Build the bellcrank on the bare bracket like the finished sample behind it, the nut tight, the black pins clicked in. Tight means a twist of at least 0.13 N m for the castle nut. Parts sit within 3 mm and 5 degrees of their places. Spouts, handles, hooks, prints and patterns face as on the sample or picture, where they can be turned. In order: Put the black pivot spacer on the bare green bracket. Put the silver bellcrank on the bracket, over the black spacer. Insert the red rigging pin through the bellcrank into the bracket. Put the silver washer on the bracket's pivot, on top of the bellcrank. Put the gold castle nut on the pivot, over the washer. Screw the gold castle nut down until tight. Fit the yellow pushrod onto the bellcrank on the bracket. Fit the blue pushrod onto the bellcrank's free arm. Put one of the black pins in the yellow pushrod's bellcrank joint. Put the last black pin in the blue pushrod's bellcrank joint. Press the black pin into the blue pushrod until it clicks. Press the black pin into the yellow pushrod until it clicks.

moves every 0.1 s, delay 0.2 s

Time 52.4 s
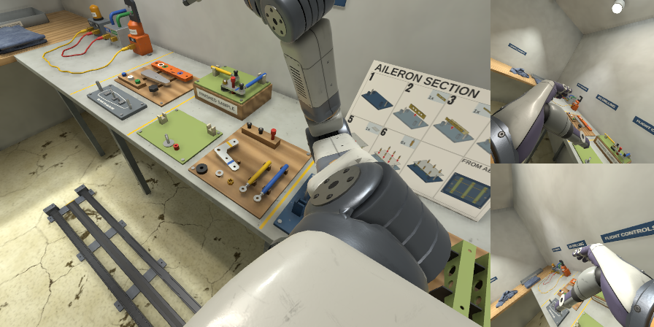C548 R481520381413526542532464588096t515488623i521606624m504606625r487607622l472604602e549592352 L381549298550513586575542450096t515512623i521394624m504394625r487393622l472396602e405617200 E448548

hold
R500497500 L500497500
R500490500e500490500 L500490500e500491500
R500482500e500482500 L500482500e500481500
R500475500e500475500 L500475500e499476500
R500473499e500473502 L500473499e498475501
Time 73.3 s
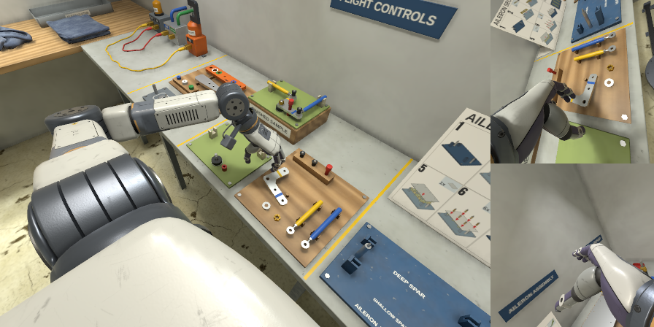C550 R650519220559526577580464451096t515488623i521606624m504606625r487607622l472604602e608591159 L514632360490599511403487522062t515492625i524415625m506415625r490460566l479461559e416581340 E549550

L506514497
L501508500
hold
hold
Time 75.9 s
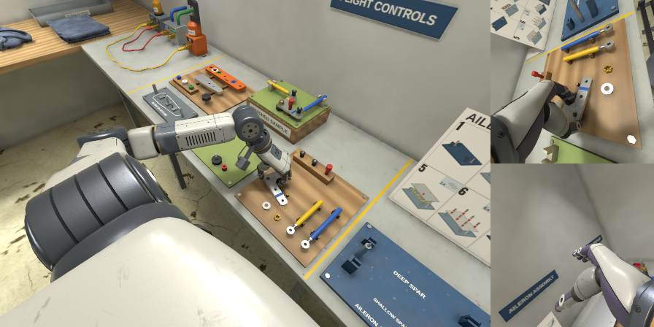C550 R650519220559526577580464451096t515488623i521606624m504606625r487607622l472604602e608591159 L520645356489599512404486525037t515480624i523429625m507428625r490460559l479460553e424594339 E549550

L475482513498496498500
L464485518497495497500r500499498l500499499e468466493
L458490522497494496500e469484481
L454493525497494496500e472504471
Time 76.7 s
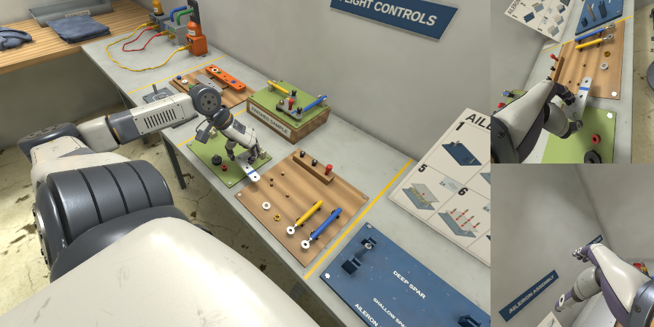C550 R650519220559526577580464451096t515488623i521606624m504606625r487607622l472604602e608591159 L495635370496600504401495513037t515480624i523429625m507428625r490458556l478459551e408585330 E549550

L467503517498496498500
L480506511
L491506505500499500500
hold
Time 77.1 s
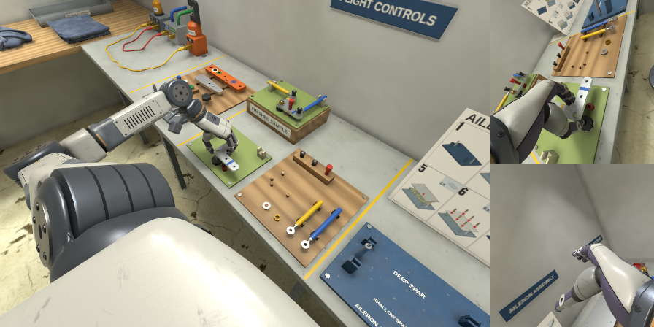C550 R650519220559526577580464451096t515488623i521606624m504606625r487607622l472604602e608591159 L480636378501600501400501507037t515480624i523429625m507428625r490457556l478459551e404590321 E549550

L500501500
hold
hold
L500500500
hold
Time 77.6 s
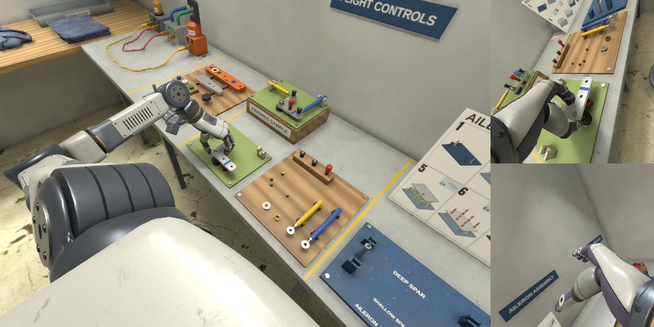C550 R650519220559526577580464451096t515488623i521606624m504606625r487607622l472604602e608591159 L478637379500600501400500506037t515480624i523429625m507428625r490457556l478459551e404590320 E549550

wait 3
L500500501499500500500
L500501502497500498500
L500502502
L500504501498500498500
L500505500
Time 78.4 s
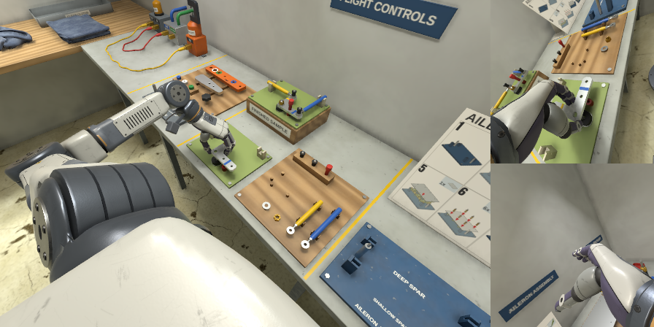C550 R650519220559526577580464451096t515488623i521606624m504606625r487607622l472604602e608591159 L478638379502600498400502506037t515480624i523429625m507428625r490457556l478459551e404590321 E549550

L499506500
L500506500
L500506500
L500506500
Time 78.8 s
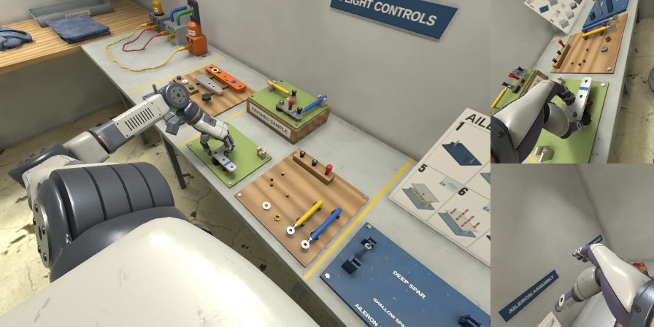C550 R650519220559526577580464451096t515488623i521606624m504606625r487607622l472604602e608591159 L478640379503600497400503506036t515480624i523429625m507428625r490457556l478459551e405591321 E549550

L500505500
L500506500
L500505500
L500506500
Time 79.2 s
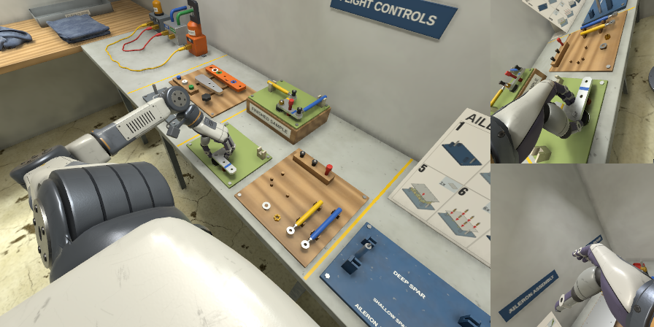C550 R650519220559526577580464451096t515488623i521606624m504606625r487607622l472604602e608591159 L478642379503600497400503506036t515480624i523429625m507428625r490457556l478459551e405592320 E549550

L500505500e500498502
L500506500
L500505500
hold
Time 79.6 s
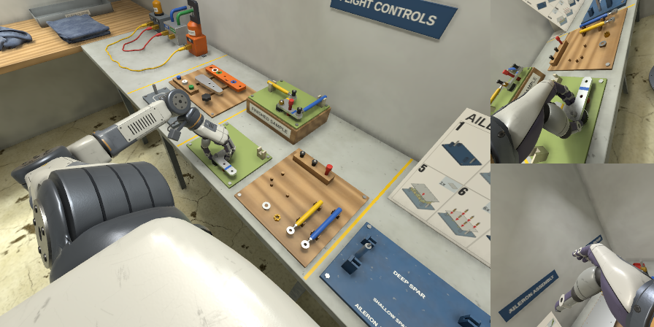C550 R650519220559526577580464451096t515488623i521606624m504606625r487607622l472604602e608591159 L478645379503600497400503506036t515480624i523429625m507428625r490457556l478459551e405593321 E549550

L500500500
hold
hold
hold
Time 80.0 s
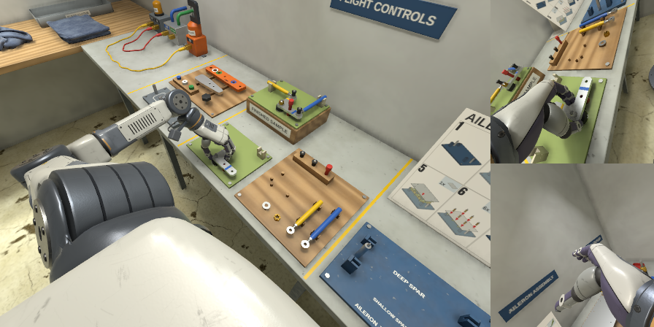C550 R650519220559526577580464451096t515488623i521606624m504606625r487607622l472604602e608591159 L478645380502600497400502506036t515480624i523429625m507428625r490457556l478459551e405592321 E549550

hold
Lt501472492i500513496m498515495
L500500500500501500500
L500499500
L500500500500502499500
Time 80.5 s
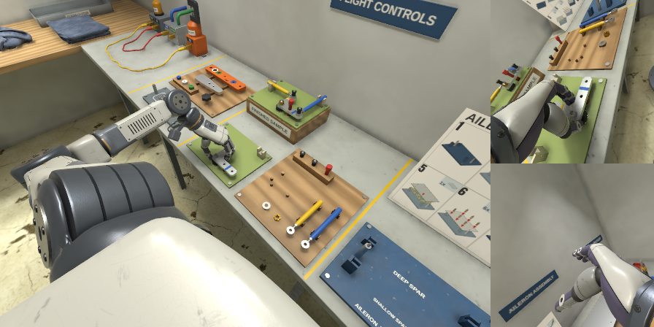C550 R650519220559526577580464451096t515488623i521606624m504606625r487607622l472604602e608591159 L478645379502600497400503506036t515480624i523429625m507428625r490457556l478459551e405592321 E549550

L500503500
L500505500
L500505501
L500500501
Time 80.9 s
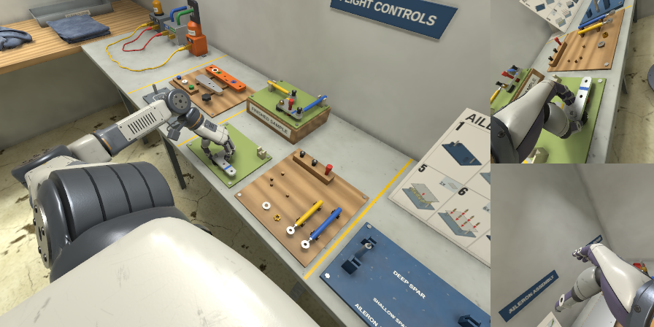C550 R650519220559526577580464451096t515488623i521606624m504606625r487607622l472604602e608591159 L478645379503600497400503508037t515480624i523429625m507428625r490457556l478459551e405592321 E549550

hold
hold
hold
hold
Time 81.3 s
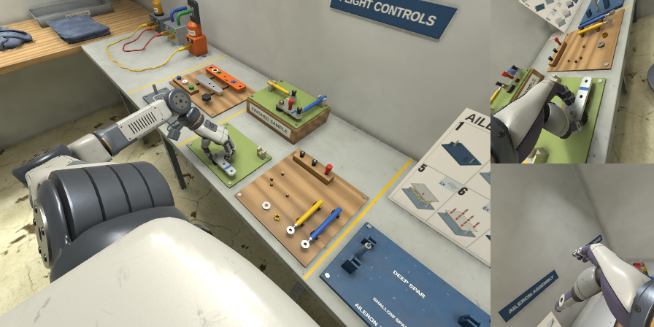C550 R650519220559526577580464451096t515488623i521606624m504606625r487607622l472604602e608591159 L478645379503600497400503509037t515481624i523429625m507428625r490457556l478459551e405592321 E549550

hold
L500500500
L500499500501499501500
L500500500
L500502500501499501500
L500505500
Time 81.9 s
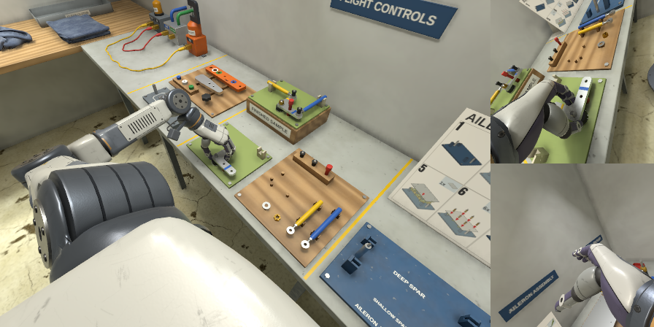C550 R650519220559526577580464451096t515488623i521606624m504606625r487607622l472604602e608591159 L478645379503600497400503508037t515480624i523429625m507428625r490457556l478459551e405592321 E549550

L500505500
L500500500
L500500501
hold
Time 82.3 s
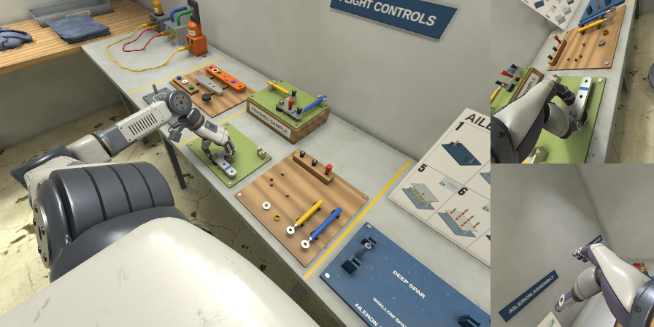C550 R650519220559526577580464451096t515488623i521606624m504606625r487607622l472604602e608591159 L478645379501600499400501507037t515480624i523429625m507428625r490457556l478459551e405592321 E549550

hold
hold
hold
Lt501473493i500512497m499514495
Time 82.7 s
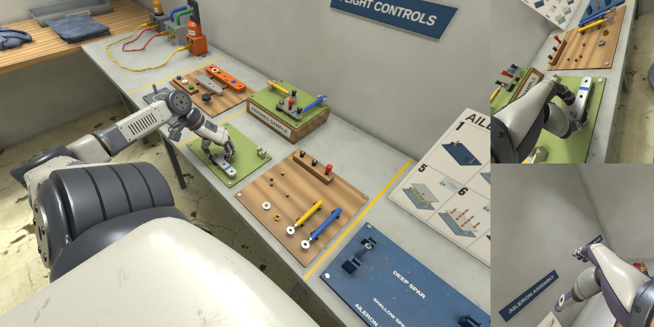C550 R650519220559526577580464451096t515488623i521606624m504606625r487607622l472604602e608591159 L478645379501600499400501507037t515480624i523429625m507428625r490457556l478459551e405592321 E549550

Lt500487498i500506499m499507498
L500500500t500501500i500499500m500499500
L500499500t500502500i500498500m500498500
Lt500501500i500499500m500499500
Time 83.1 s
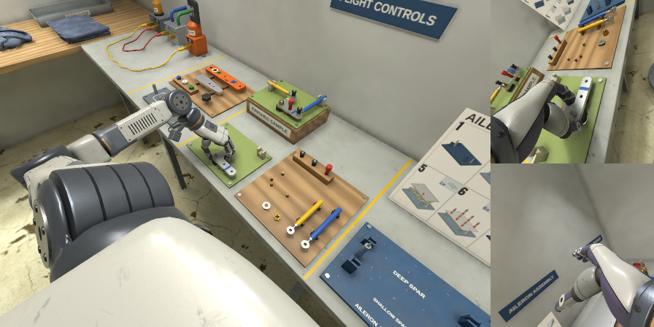C550 R650519220559526577580464451096t515488623i521606624m504606625r487607622l472604602e608591159 L478645379501600499400501507038t515481624i524429625m507428625r490457556l478459551e405592321 E549550

L500499501
L500497500
L500492500t500494500m499502500r500503510l501502508
L501487499t501488499i500504500m499505499r500503508l501502506
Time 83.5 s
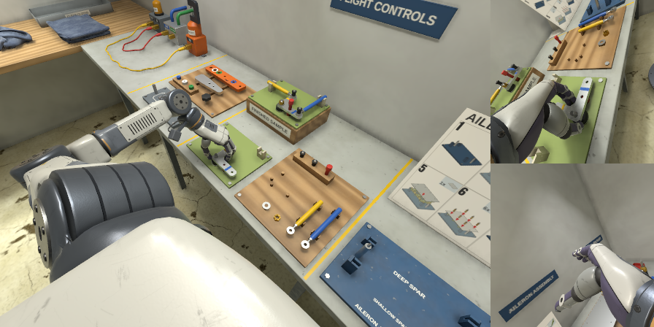C550 R650519220559526577580464451096t515488623i521606624m504606625r487607622l472604602e608591159 L478645379501600499400501507042t515483624i523427625m507426625r490457556l478459551e405592321 E549550

L505481499t501484497i499506499m499507498r500501503l500501502
L511476498500499500500t500501500i500498500m500498500r500500502l500500502
L526475495500497500500r500500502
L540478492500496500500r500500504l501501503
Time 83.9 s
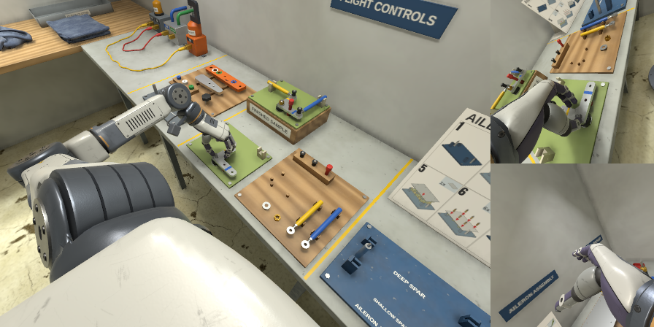C550 R650519220559526577580464451096t515488623i521606624m504606625r487607622l472604602e608591159 L480639379501600499400502507027t516473623i523431625m506431624r490459562l478460556e405591321 E549550

L549483490500496500500r500500502l500500502
L551487490500495500500e513481528
L553490489500495500500e516478531
L553492489500495500500e521482531
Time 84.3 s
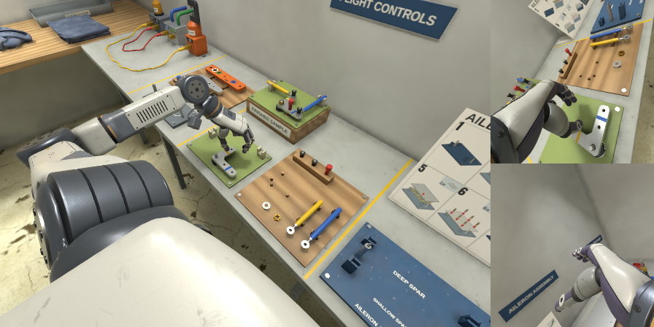C550 R650519220559526577580464451096t515488623i521606624m504606625r487607622l472604602e608591159 L493631376501600499400501502039t515480624i523426625m506426625r490460565l479461559e407587328 E549550

L552495490500495499500l501500500e526495526
L549497491500495499500e532513519
L551498490500496499500e539529514
L553498489500496500500
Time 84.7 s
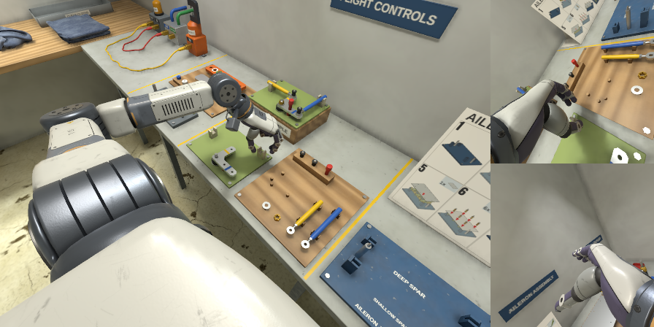C550 R650519220559526577580464451096t515488623i521606624m504606625r487607622l472604602e608591159 L514627372500600499400500495039t515480624i523426625m506426625r490460566l478461560e415580340 E549550

L555499489501495500500
L554500489501495500500
L553502488501495500500
L553503489500496500500
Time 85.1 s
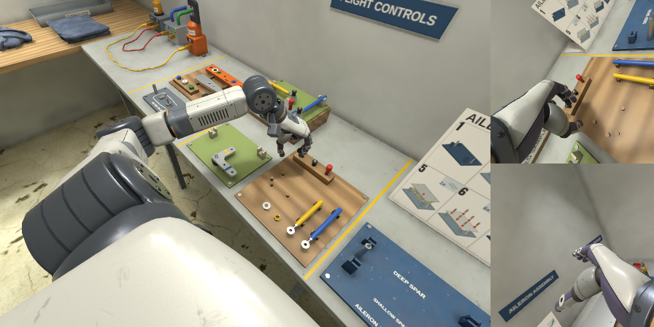C550 R650519220559526577580464451096t515488623i521606624m504606625r487607622l472604602e608591159 L535627368500600499401500489039t515480624i523426625m506426625r490460566l479461560e433593345 E549550

L548506490500496500500
L543508491500497500500
L529510494501498500500
L514511497
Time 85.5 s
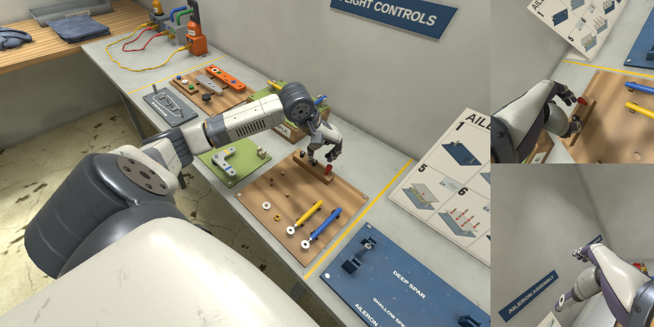C550 R650519220559526577580464451096t515488623i521606624m504606625r487607622l472604602e608591159 L558629362500600499402500482039t515480624i523426625m506426625r490460566l479461560e454602346 E549550

L504509499
L500505499500500499500
L500501500
hold
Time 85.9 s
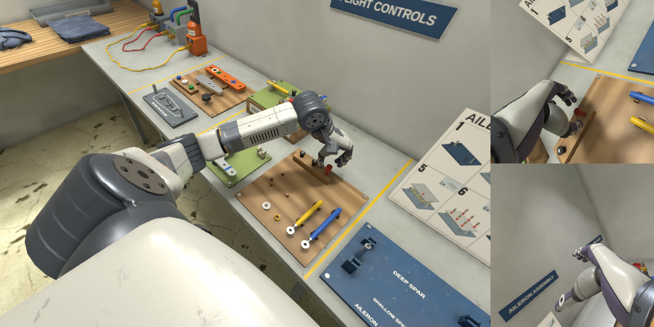C550 R650519220559526577580464451096t515488623i521606624m504606625r487607622l472604602e608591159 L564632361500600500402500481039t515480624i523426625m506426625r490460566l479461560e462605344 E549550

hold
L500506500t500495500i500504500m500504500
L500511500
L500515500500500501500t500495500i500504500m500504500
L500514500t500496500i500504500m500504500
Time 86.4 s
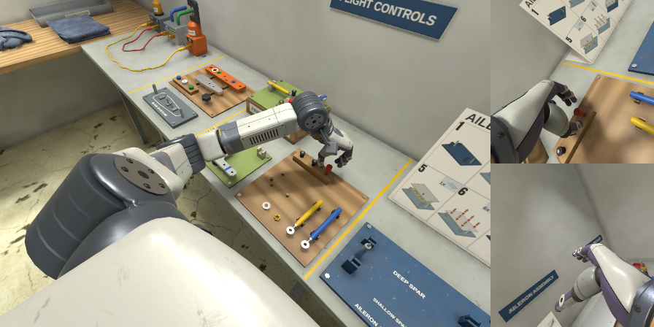C550 R650519220559526577580464451096t515488623i521606624m504606625r487607622l472604602e608591159 L564633361501600500402501481039t515480624i523426625m506426625r490460566l479461560e461605344 E549550

L500512500t500496500i500504500m500504500
L500509500t500496500i500504500m500504500
L500505500t500496500i500504500m500504500
L500502500t500496500i500504500m500504500
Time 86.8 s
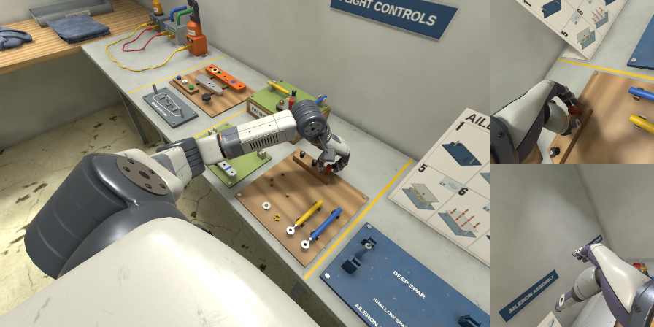C550 R650519220559526577580464451096t515488623i521606624m504606625r487607622l472604602e608591159 L564638361500600500402500481028t515474624i523432625m506432625r490460566l479461560e461607343 E549550

Lt500496500i500504500m500504500
Lt500496500i500504500m500505500
Lt500496500i500504500m500504500
Lt499496500i500504500m500505500
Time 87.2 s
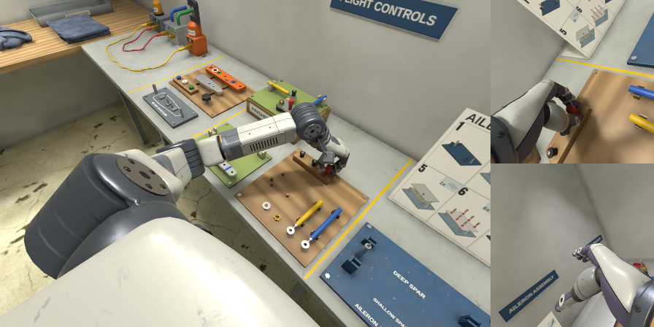C550 R650519220559526577580464451096t515488623i521606624m504606625r487607622l472604602e608591159 L564640361500600500402500481018t515470624i523437625m506436625r490460566l479461560e461607342 E549550

Lt499496500i500504500m500505500
Lt500495500i500504500m500505500
Lt500499500i500505500m500505500
Lt501496498i500501499m500501499
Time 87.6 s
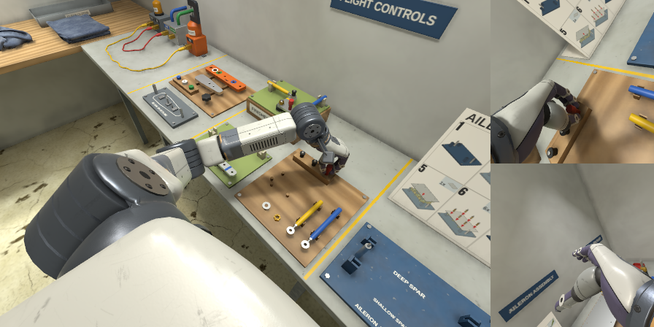C550 R650519220559526577580464451096t515488623i521606624m504606625r487607622l472604602e608591159 L564640361500600500402500481008t515465625i524442625m506443625r490460566l479461560e461607342 E549550

Lt501489496i499504498m500503497r500500498l500500498
Lt502482493i498506497m499505496r500500497
Li498508497m499507497l501500497
Lr500500497
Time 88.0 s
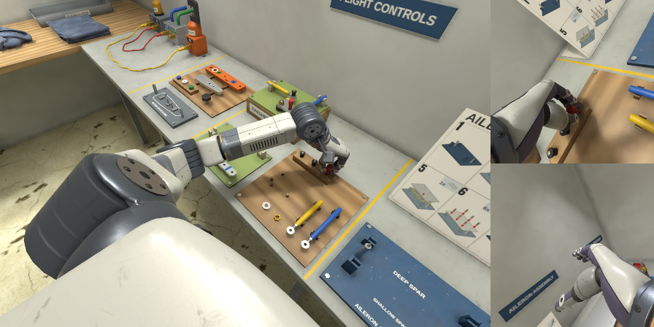C550 R650519220559526577580464451096t515488623i521606624m504606625r487607622l472604602e608591159 L564640361500600500402500481005t515463624i524443625m506444625r490460565l479461559e461607342 E549550

Lt501489496m500504498r500500497l501499497
Lt501492497i499507497m501502499
Lr500500497l500500498
Ll500500498
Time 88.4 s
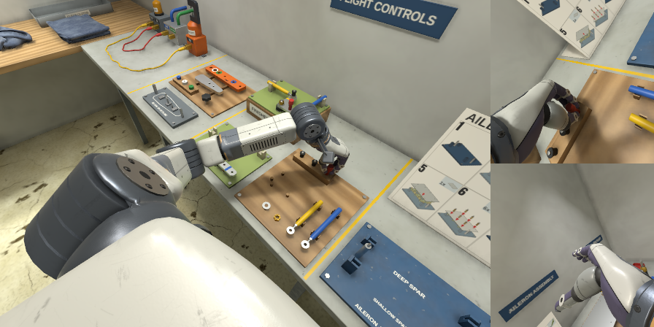C550 R650519220559526577580464451096t515488623i521606624m504606625r487607622l472604602e608591159 L564640361500600500402500481001t515461623i524442625m505447624r490460562l479460556e461607342 E549550

Lm500502499r500499497l500500498
hold
L500499500t500490497i498507498r500499498l500499498
L500493500r500499498
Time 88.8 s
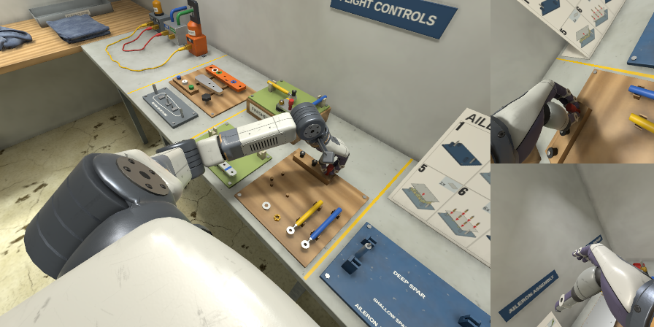C550 R650519220559526577580464451096t515488623i521606624m504606625r487607622l472604602e608591159 L564640361500600500402500481002t515462623i524443625m506446624r490459558l479460553e461607342 E549550

L500486500t501489497
L500481500i498508497m500503499r499499499l500499499
L497480500t501489496i498509497r499498499
L487482502t501488496i498510497m500504499
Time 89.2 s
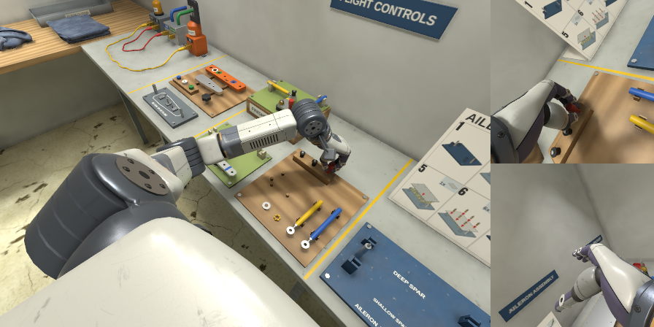C550 R650519220559526577580464451096t515488623i521606624m504606625r487607622l472604602e608591159 L564638361500600500402500481002t515461624i524442625m506446624r490458556l478459551e461606343 E549550

L474486503m500505498r500499500
L460490504
L451492505t501487495i497510496
L446495506t501485495
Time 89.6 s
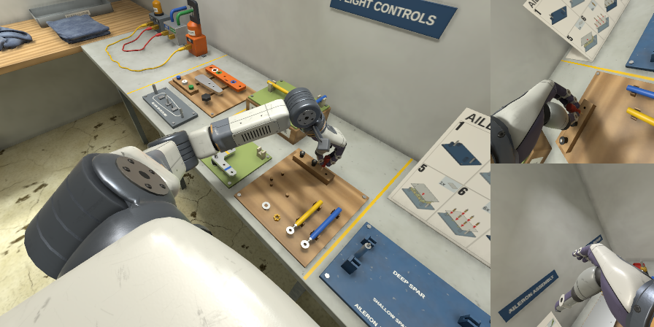C550 R650519220559526577580464451096t515488623i521606624m504606625r487607622l472604602e607591159 L557630362500600500402500481002t515461624i525443626m507446625r490457556l478458551e457603345 E549550

L446496506i497510496
L445498507
L447499507
L456500505
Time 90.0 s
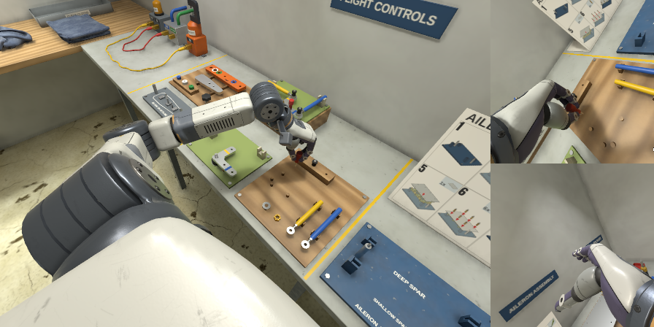C550 R650519220559526577580464451096t515488623i521606624m504606625r487607622l472604602e608591159 L539628364500600500402500481002t515461624i524443625m507446625r490457556l478458551e436595344 E549550

L465500504
L473500503
L473500503e478474491
L469501503e478506478
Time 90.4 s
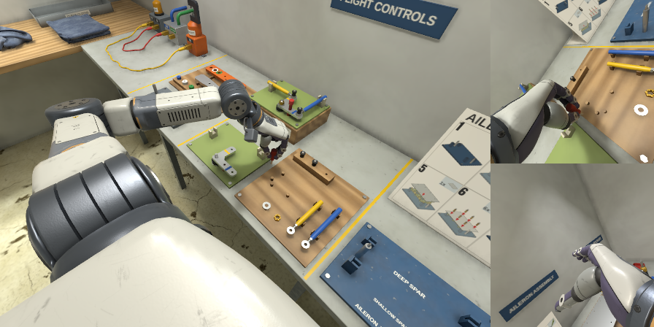C550 R650519220559526577580464451096t515488623i521606624m504606625r487607622l472604602e608591159 L519628367500600500402500481002t515461624i524443625m507446625r490457556l478458551e417578342 E549550

L462502504e477528467
L456503505e477532461
L451503506
L449505506
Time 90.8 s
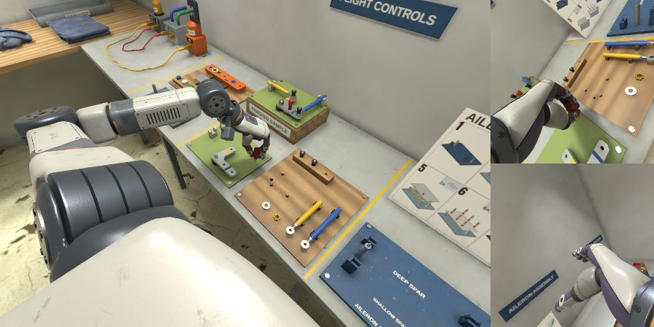C550 R650519220559526577580464451096t515488623i521606624m504606625r487607622l472604602e607591159 L508628368500600500402500481002t515461624i524443625m507446625r490457556l478458551e408578334 E549550

L454507506
L465509504
L479511503
L491510502
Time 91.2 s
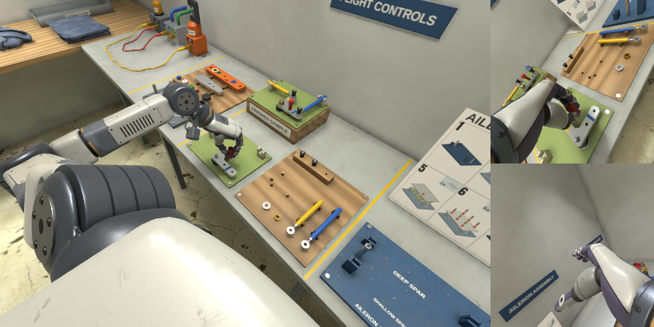C550 R650519220559526577580464451096t515488623i521606624m504606625r487607622l472604602e608591159 L486630371500600500402500481002t515461624i524443625m507446625r490457556l478458551e400587318 E549550

L498507501
hold
hold
hold
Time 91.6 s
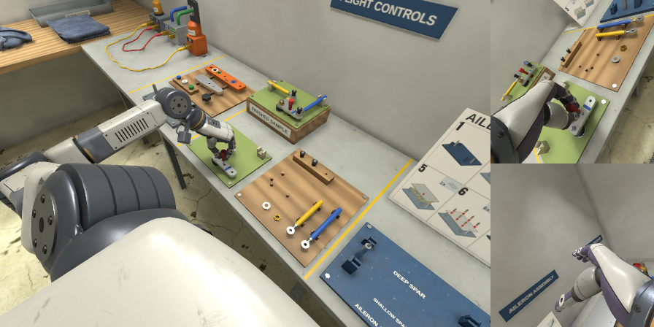C550 R650519220559526577580464451096t515488623i521606624m504606625r487607622l472604602e608591159 L483634371500600500402500481002t515461624i524443625m507446625r490457556l478458551e399589314 E549550

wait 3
Lt502486495i497511496
hold
hold
L499500500501500499500
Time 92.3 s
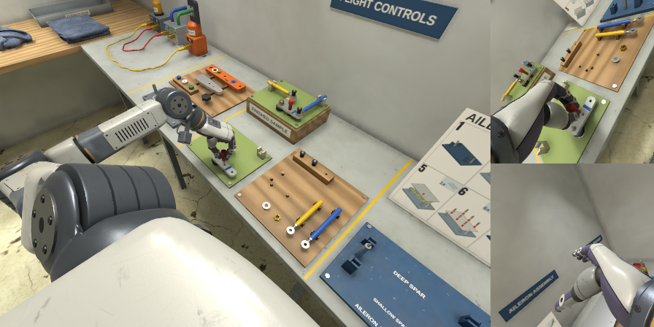C550 R650519220559526577580464451096t515488623i521606624m504606625r487607622l472604602e608591159 L483634371500600500402500481002t515461624i524443625m507446625r490457556l478458551e399589314 E549550

L498500500502500497500
L498502500502500496500
L498504500501500496500
L499506500
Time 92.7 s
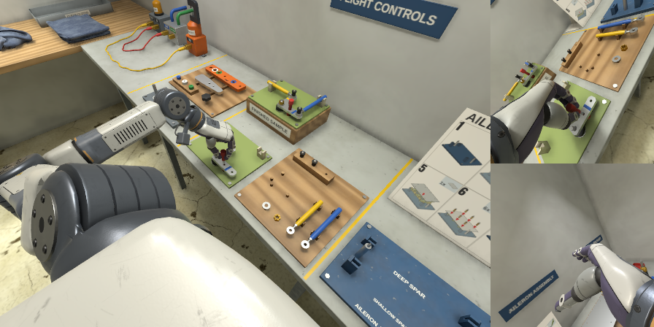C550 R650519220559526577580464451096t515488623i521606624m504606625r487607622l472604602e608591159 L482633371501600501402502481002t515461624i523442626m507447625r490457556l478458551e399590313 E549550

L500507500
L500507500
L500506500
L500506499
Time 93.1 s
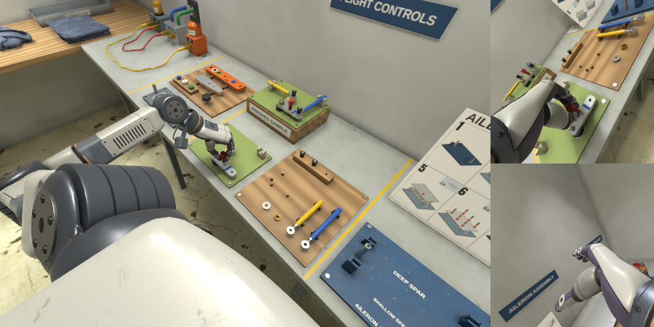C550 R650519220559526577580464451096t515488623i521606624m504606625r487607622l472604602e608591159 L482636371505600502402505481002t516461624i523442626m507447625r490457556l478458551e399592310 E549550

L500506499
L499506500t501486495i498512495m499503499
L499506500
L500504500
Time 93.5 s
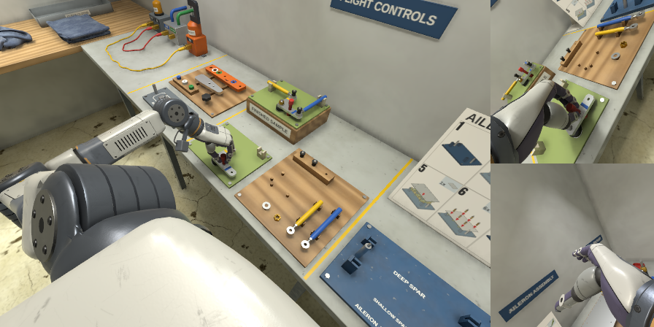C550 R650519220559526577580464451096t515488623i521606624m504606625r487607622l472604602e608591159 L482638371505600502402505481002t516461624i523442626m506447624r490457556l478458551e399593310 E549550

hold
L500500500t501488496i498511496
Lt501491497i498509497m501501500
hold
